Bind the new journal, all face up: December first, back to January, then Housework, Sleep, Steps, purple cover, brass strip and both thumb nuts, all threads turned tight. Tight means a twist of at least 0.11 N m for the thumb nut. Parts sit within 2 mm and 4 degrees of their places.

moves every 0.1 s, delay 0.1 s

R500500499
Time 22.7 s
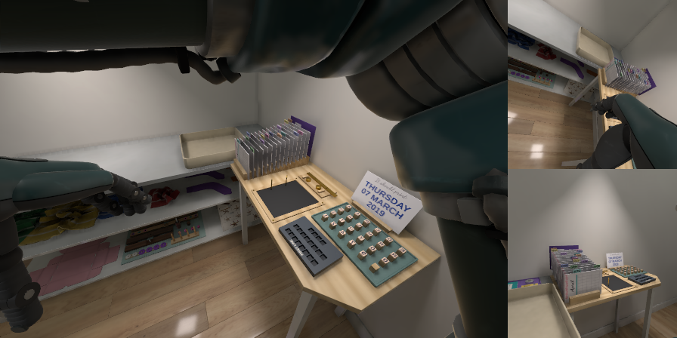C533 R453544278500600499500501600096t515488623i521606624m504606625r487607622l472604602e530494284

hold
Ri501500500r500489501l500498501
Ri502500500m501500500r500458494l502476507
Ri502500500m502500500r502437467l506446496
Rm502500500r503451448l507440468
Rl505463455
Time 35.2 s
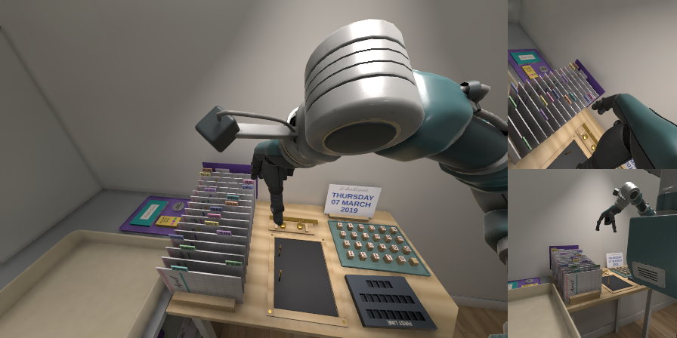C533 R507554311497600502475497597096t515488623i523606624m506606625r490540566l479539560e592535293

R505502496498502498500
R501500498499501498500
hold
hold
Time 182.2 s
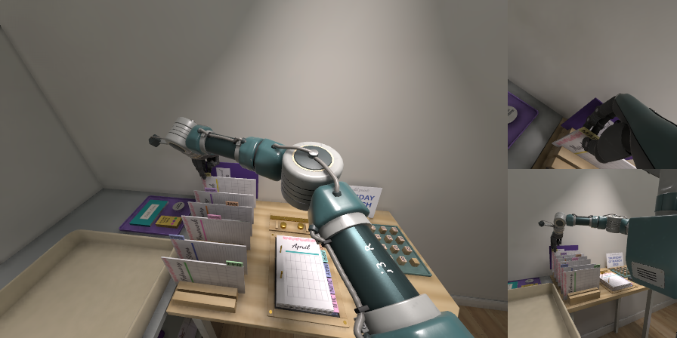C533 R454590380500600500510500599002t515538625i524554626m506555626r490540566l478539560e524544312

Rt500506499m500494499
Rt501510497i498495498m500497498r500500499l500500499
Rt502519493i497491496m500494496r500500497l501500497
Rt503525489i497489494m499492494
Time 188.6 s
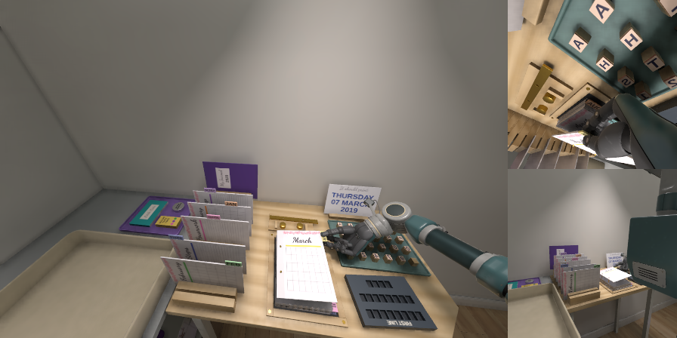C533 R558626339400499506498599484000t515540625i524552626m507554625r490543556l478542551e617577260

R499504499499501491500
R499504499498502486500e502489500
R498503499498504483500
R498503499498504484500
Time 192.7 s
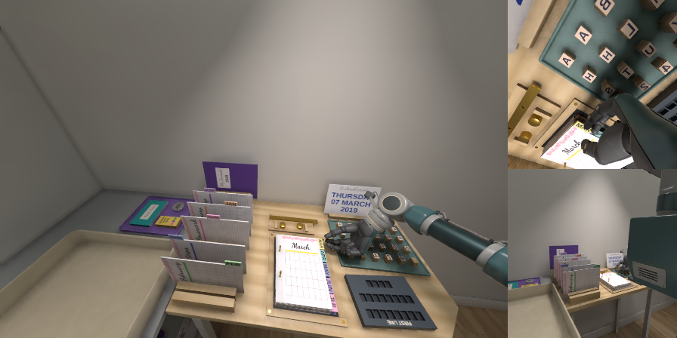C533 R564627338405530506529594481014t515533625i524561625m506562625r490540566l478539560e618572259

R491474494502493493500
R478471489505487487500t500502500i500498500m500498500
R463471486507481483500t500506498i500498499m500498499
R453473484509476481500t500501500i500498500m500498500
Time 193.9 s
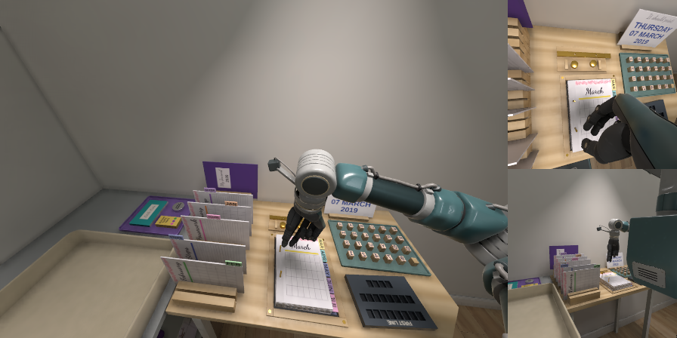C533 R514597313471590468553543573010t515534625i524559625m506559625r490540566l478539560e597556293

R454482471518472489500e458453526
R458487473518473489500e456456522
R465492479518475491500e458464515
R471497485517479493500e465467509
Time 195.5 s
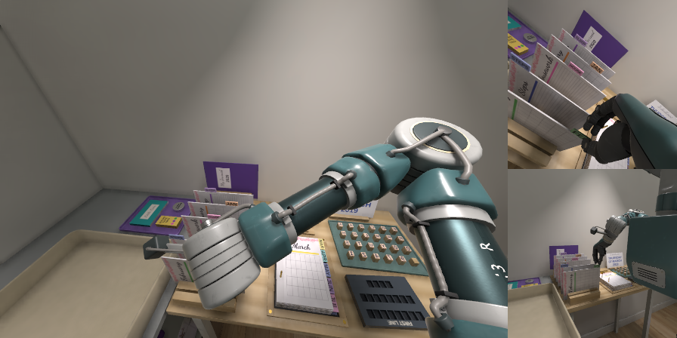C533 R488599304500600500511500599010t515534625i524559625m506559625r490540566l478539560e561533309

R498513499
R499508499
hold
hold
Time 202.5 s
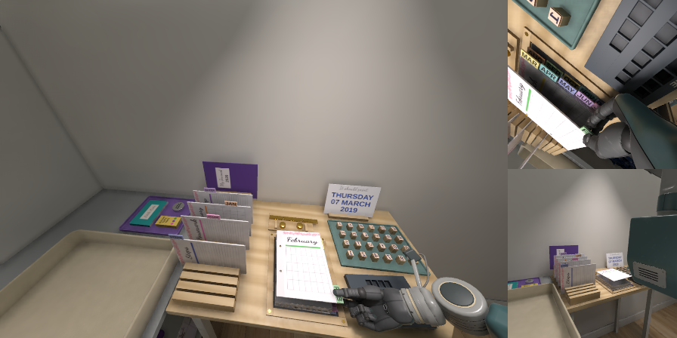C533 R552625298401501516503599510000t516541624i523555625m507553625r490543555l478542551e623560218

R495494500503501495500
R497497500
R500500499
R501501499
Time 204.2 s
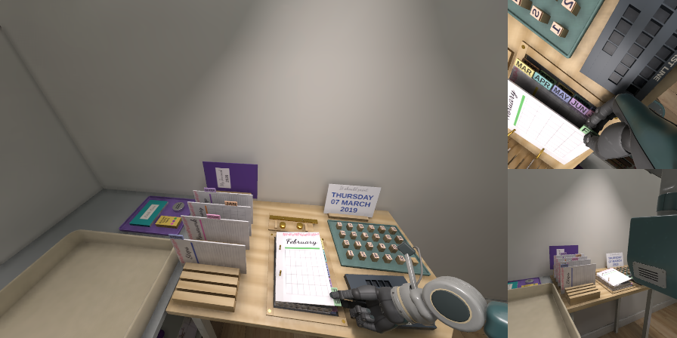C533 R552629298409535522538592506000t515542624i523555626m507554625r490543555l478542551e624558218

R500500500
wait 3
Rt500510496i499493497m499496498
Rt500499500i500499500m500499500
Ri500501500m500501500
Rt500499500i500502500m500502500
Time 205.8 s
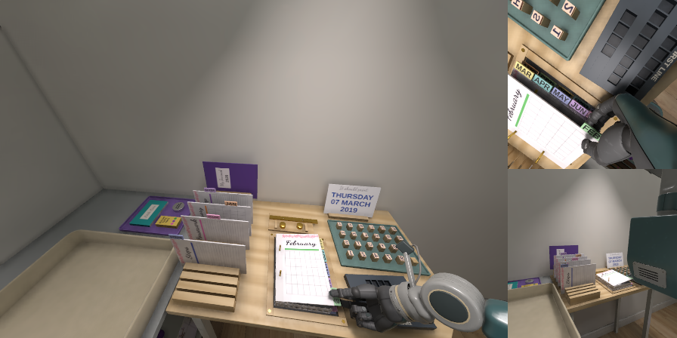C533 R552629298410537521539592507014t515533625i523562625m506561625r490541563l478539556e623558219

R501499500498495488500r500500502
R506499500499496492500i500499500r500500502
R512498498r500500502l501500502
R516497497500500499500
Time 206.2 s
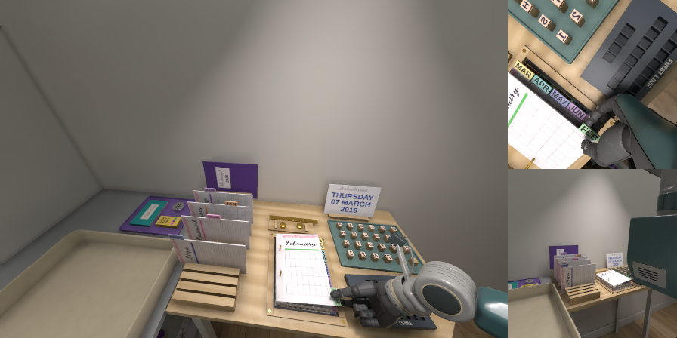C533 R556629297414548516549587507014t515532624i524562625m506561625r490541565l479539559e624558220

R514492497r500499501
R508485498
R499478504502496498500
R490475512505490493500
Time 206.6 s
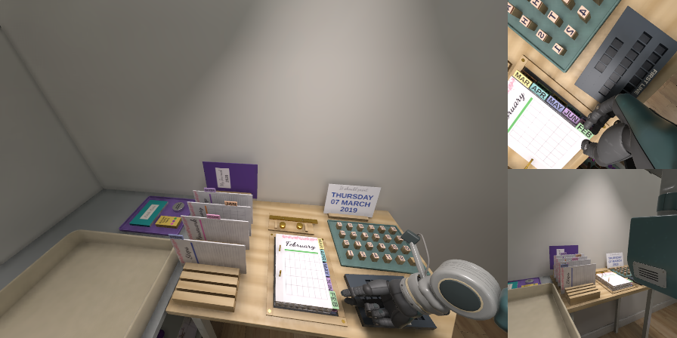C533 R558624298414549515550586509014t515532624i524562625m506561625r490540566l479539559e623557216

R478473522507484489500t500502500i500499500m500499500
R467472531509481487500t501509498i499496499m500495498r500500498l500500499
R460470536511478485500t500503499i499499499m500498499r500500499l500499500
R456469536512476483500t501509497i499495498m500495498r500500498l500500499
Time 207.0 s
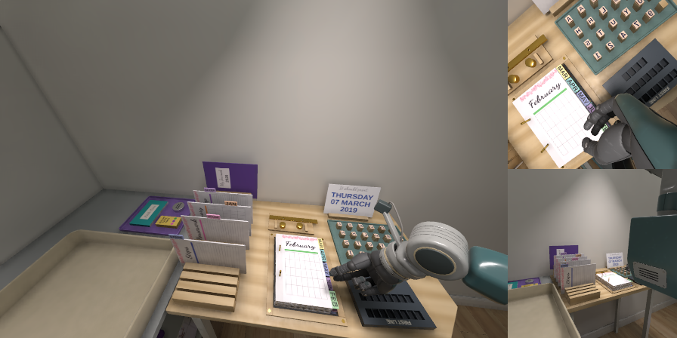C533 R547612309423563500559573534006t516538623i523559625m506558624r490540565l479539559e624560237

R455467534512476482500t500499500i500501500m500501500r500500501l500500501
R456465533512476482500t500505499i500498500m500498499r500500499l500501499
R456464532512476482500t501509497i500496499m500496498r500500497l501500497e470479570
R456464531512476483500t501510496m500495498r500500497l501501497
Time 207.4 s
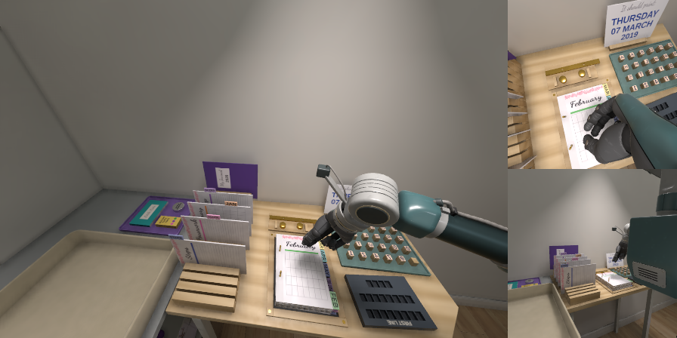C533 R530599322444582488557548566000t516543622i523556624m506556623r490540564l479539558e614557271

R456466531512477483500t499491503i501503502m500504503r500500502l500500502
R454470531511478483500m500505503l500500502
R451475530511479483500i500503501r500500502
R448480529511479483500r500500501l500500501
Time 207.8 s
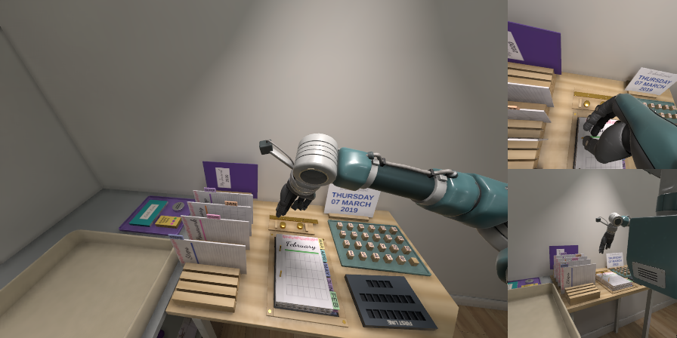C533 R512587336471595488540523589008t515536624i524559626m506559625r490540565l479539559e595546294

R449488524511480484500e447480533
R452496518510481485500e452483525
R459503511508485488500
R467507506506488491500
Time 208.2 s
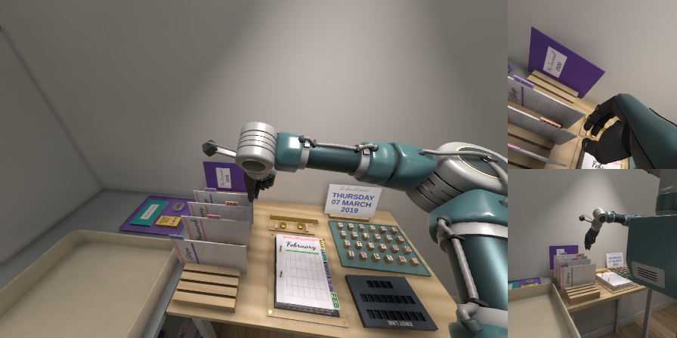C533 R492585345497600498515503599010t515535624i523559625m506559625r490540566l478539559e575540305

R479506503504493494500
R490503500502497498500
hold
hold
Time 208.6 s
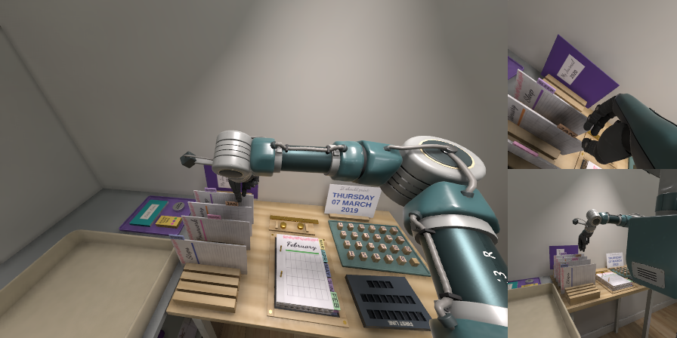C533 R489586346500600500511500599010t515535624i523559625m506559625r490540566l478539559e569539308

R499500499500500500500
R493502500
R484506500
R480511501
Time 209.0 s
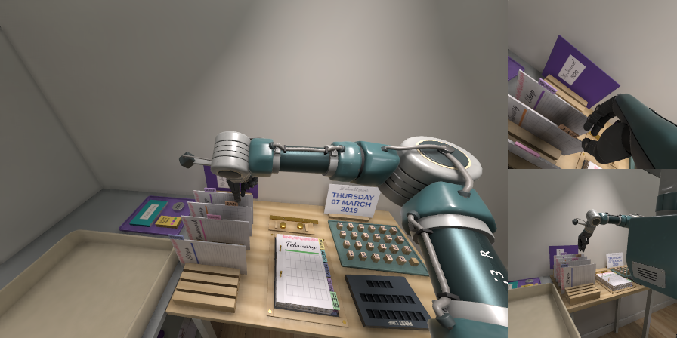C533 R486587346500600500511500599010t515535624i523559625m506559625r490540566l478539559e566540309

R483515501
R490516500
R496514499
R498510498e499503501
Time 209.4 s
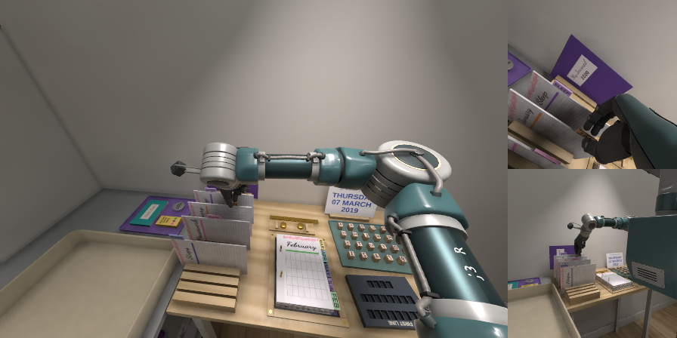C533 R482594347500600500511500599010t515535624i523559625m506559625r490540566l478539559e562543311

R499505499
hold
R499500499
R499500499t500503500i500498500m500497500
Rt500506500i500496500m500495500
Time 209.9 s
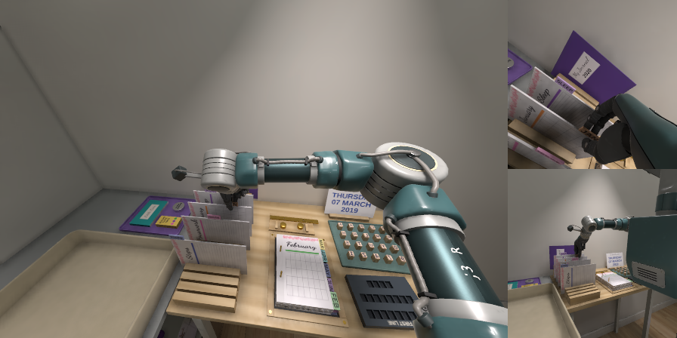C533 R482595347500600500511500599009t515535625i523559625m506559625r490540566l478539559e562543311

Ri500496500m500495500
Rt500505500i500495500m500495500
Rt500500499i500495500m500499500
Rt500502499m500499499
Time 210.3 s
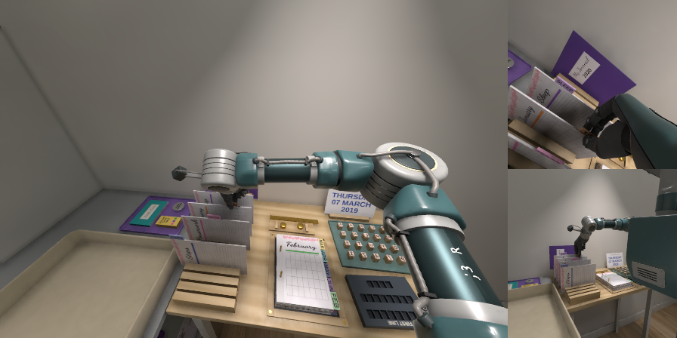C533 R482595347500600500511500599001t515539625i524554626m506554626r490540566l478539559e562543311

Rt501512496i499497498m500495497r500500499l500500499
Rt502521493i498494497m499491496r500500497l501500497
Rt503526489i498491495m499489494
R499497499t503523490i498490495r500500497l501501497
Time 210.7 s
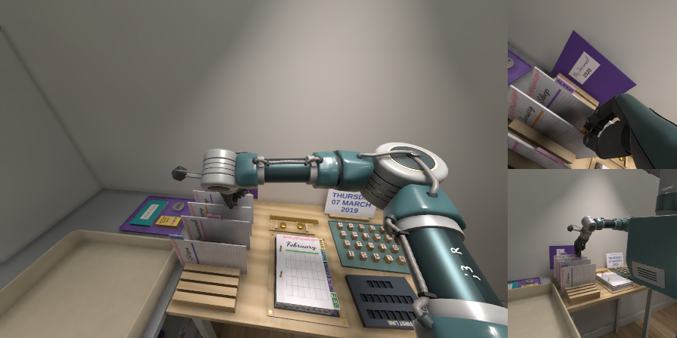C533 R482595347500600500511500599000t515541624i524554625m506554625r490540563l479539557e562543311

R499485499m499488494r500500497
R499471499r500500497l500500498
R504456498r500500497l500500498
R510447497e508474490
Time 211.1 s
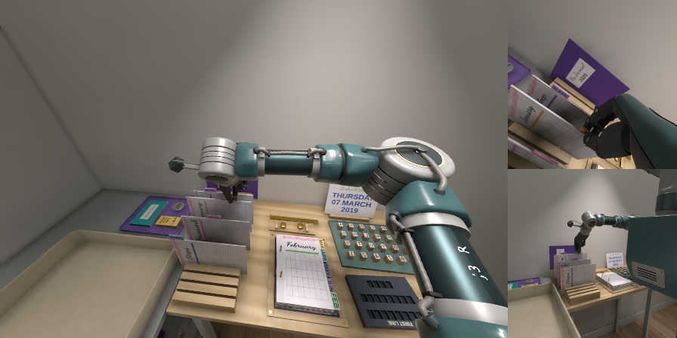C533 R483582346500600500511500599000t515541624i524554625m505553625r491540560l479540554e563539309

R517441496i497489496r500501497l500501498e513472487
R521441496e515475486
R522442497499501501500e516477485
R523447496498502503500r499501499l500501498
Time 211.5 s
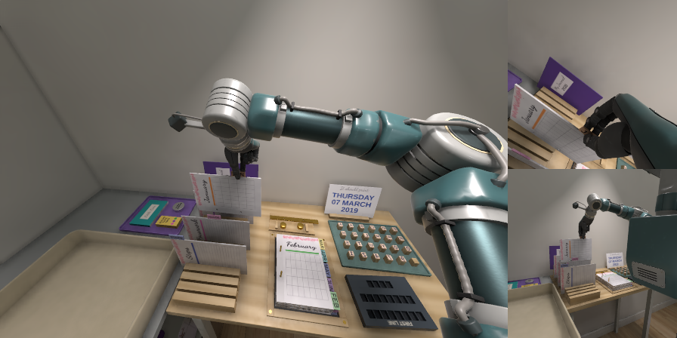C533 R491560346499600500511500599000t515541624i524554625m505553625r491541557l479541552e569527304

R528465492492507512500
R535485487486513521500
R546502482483516525500t502522491r500502499
R553510476482517525500e561532471
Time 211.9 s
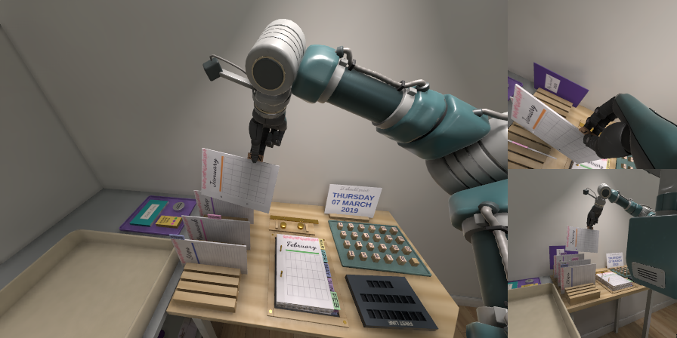C533 R505551340473595485524521595000t515541624i524554625m505553625r490542556l478542551e585531297

R555518471481517524500e562534461
R553523470481517522500
R550531471481518521500
R546538472481518521500
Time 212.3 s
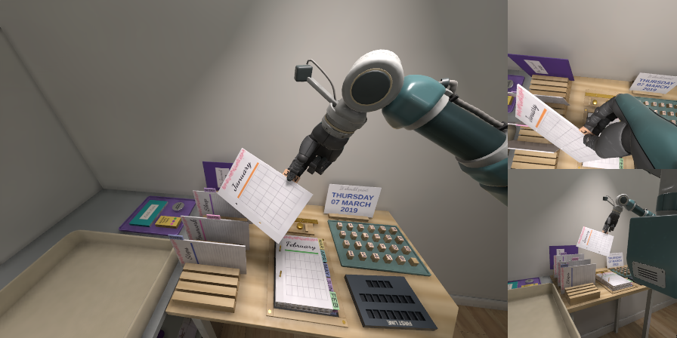C533 R526560328438574474534555577000t515541624i524554625m505553625r490543556l478542551e609547278

R542545473481519521500
R538548473482519520500
R534552475482519519500
R530554476483520518500
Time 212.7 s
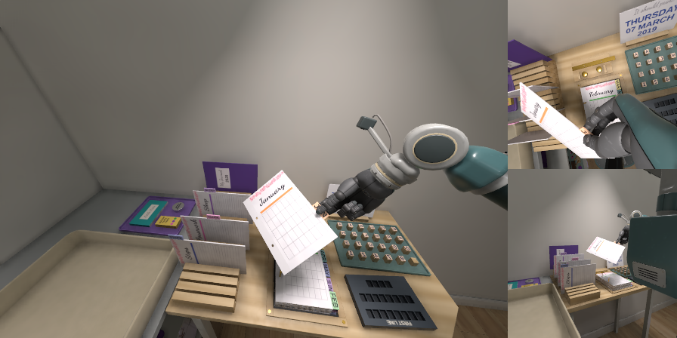C533 R543582317411541481529585544000t515541625i524554625m505552625r490543556l478542551e622559250

R527557478483520517500
R523557479484520516500
R516553482486519514500
R510547486488518512500i497488495m500491495
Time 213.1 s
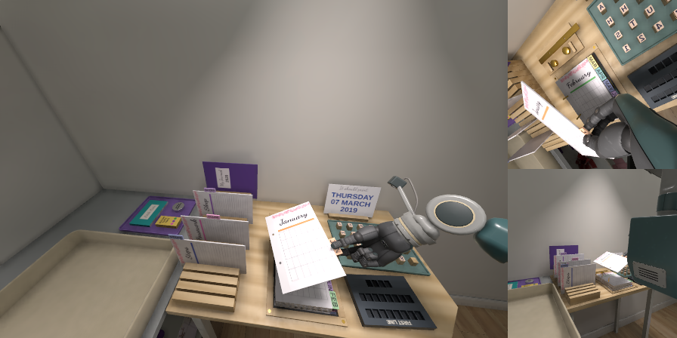C533 R551602310402519499519596520000t515541625i524554625m505552625r490543556l478542551e624558228

R504536492490515510500
R500525496493511507500
R498513498497506504500
R498504498499502501500
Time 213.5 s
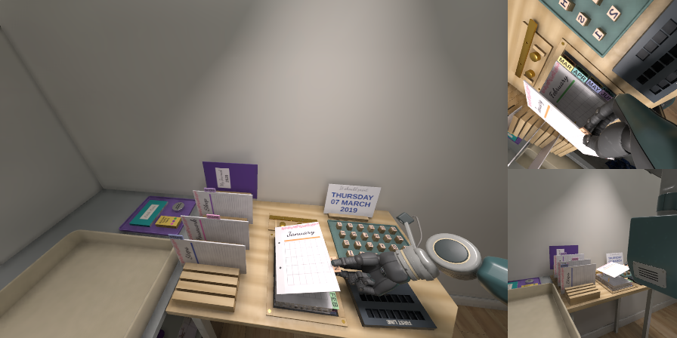C533 R552613309401508514509599507000t515540625i523555625m505552625r490543556l478542551e624558225

hold
hold
Rt501523490
hold
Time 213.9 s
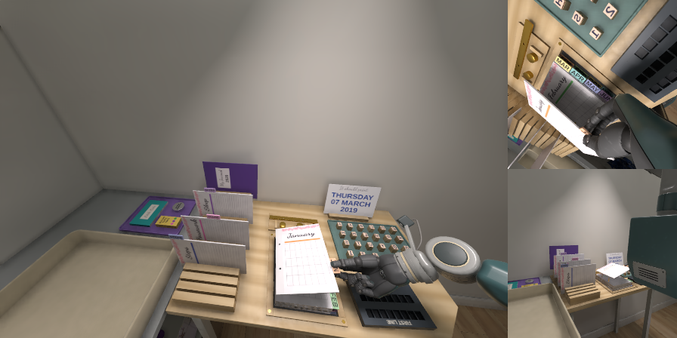C533 R552613309401509514510599506000t515540625i523555625m505552625r490543556l478542551e624558225

R498499500
hold
hold
hold
R499507499503500503500
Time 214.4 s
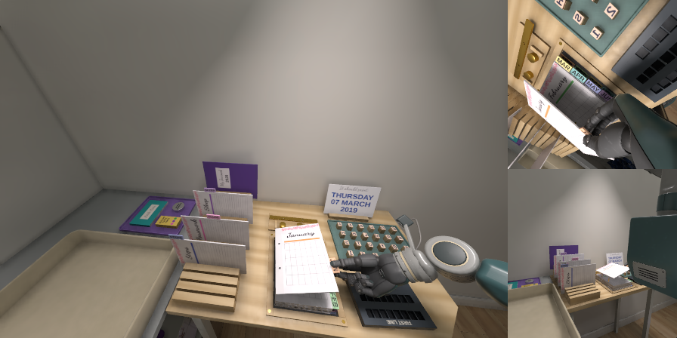C533 R552613309401509514510599506000t515540625i523555625m505552625r490543556l478542551e624558225

R500515499505501506500
R501520498506501507500
R502520498506501507500t500523490m501492496
R502518499503501505500
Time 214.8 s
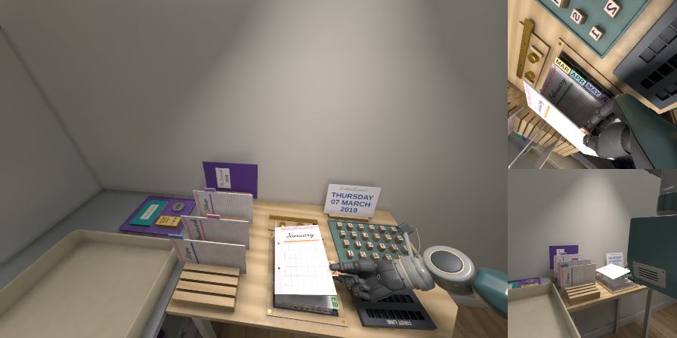C533 R552619309401500515502599513000t515540625i523555625m505552625r490543556l478542551e624559227

R502515499499500502500
R501509499
R502505499499500500500
R502503498
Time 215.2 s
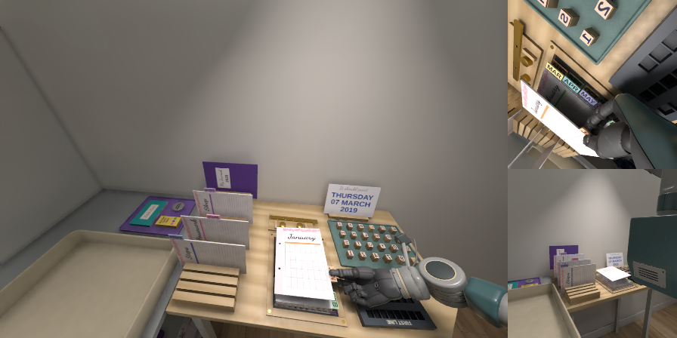C533 R553624309401496515498599513000t515541625i523554625m507552625r490543556l478542551e624560229

R502502498
hold
hold
hold
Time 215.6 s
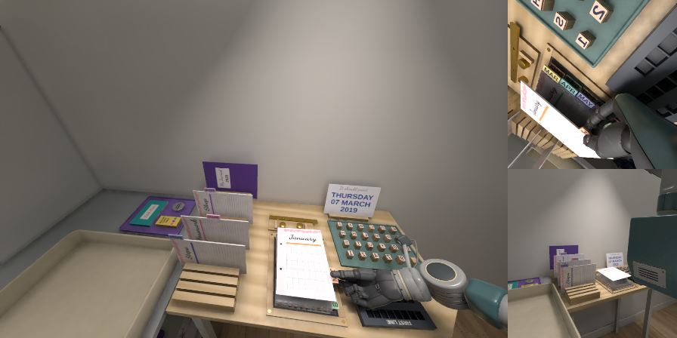C533 R554625308401496516498599513000t515541625i523554625m507552625r490543556l478542551e624560229

R496497499500498498500
R494496499500497497500
R496497499
R500500499
R502501499
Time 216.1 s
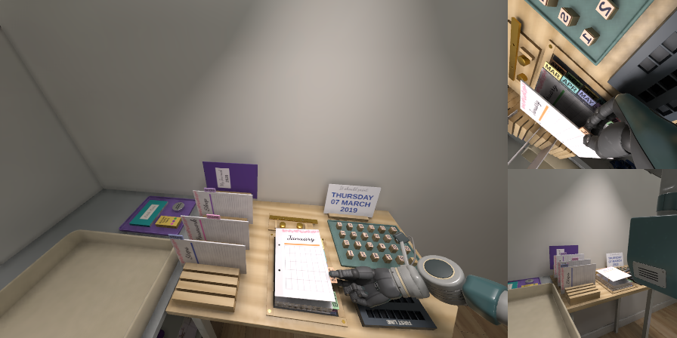C533 R553625308401499513500599513000t515541625i523554625m507552625r490543556l478542551e624560229

R502501499
hold
hold
hold
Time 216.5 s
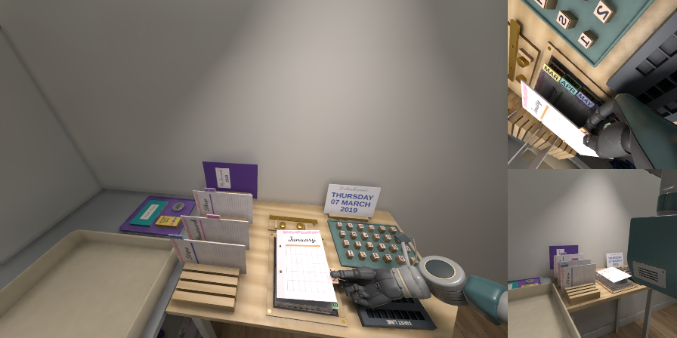C533 R554625308401499513500599513000t515541625i523554625m507553625r490543556l478542551e624560229

R499501499500500498500
R499503499499500495500
R499504498499502492500
R498503498499504490500
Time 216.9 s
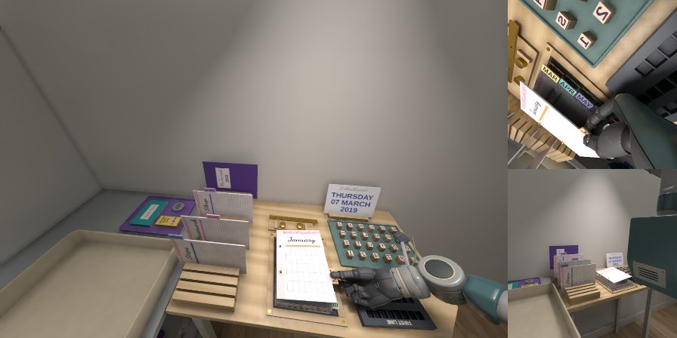C533 R554626308401504513505599512000t515541625i523554625m507553625r490543556l478542551e624559229

R498502498498504486500
R498500499497503483500
R498500500498502488500
hold
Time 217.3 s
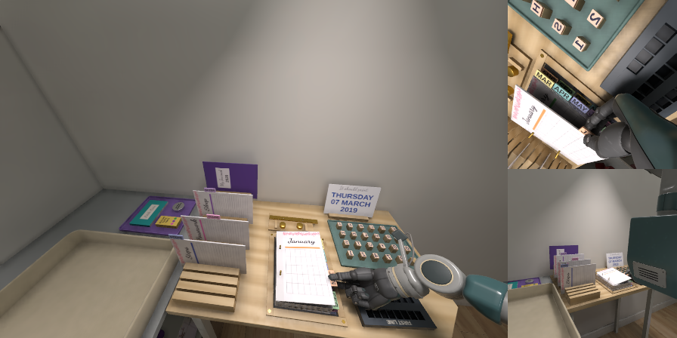C533 R554628308404524518526596508000t515541624i523554625m507553625r490543556l478542551e624558228

hold
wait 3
R500500499
hold
hold
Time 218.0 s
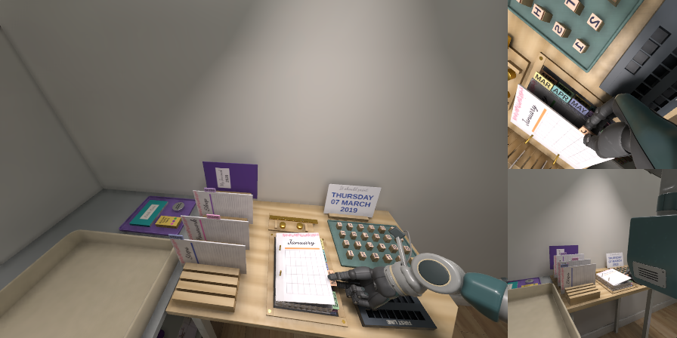C533 R554628308405525518527596507000t515541624i523555625m507553625r490543556l478542551e624558228

hold
Rt500511496i499494498m499495498
Rt499500500i500499500m500499500
Rt500499500i500501500m500501500
Rt500499500i500501500m500502500
Rt500499499i500502499m500502499
Rt500498499i500503499m500503499
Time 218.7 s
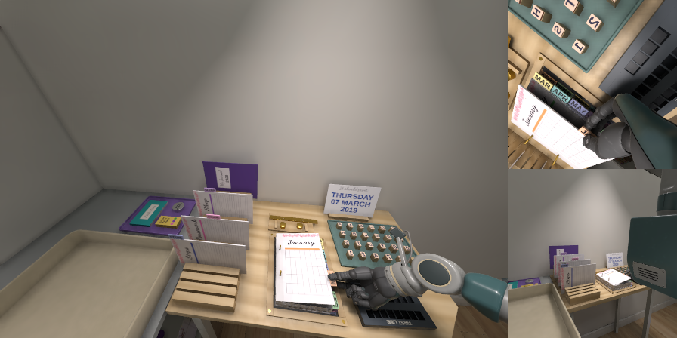C533 R554628308405525518527596508003t515539625i523557626m507556625r490543556l478542551e624558228

Rt500493500i500507500m500506500r500498504l500499503
Rr500499503
Ri500503500m499503500r500498507l501498506
Rl500499503
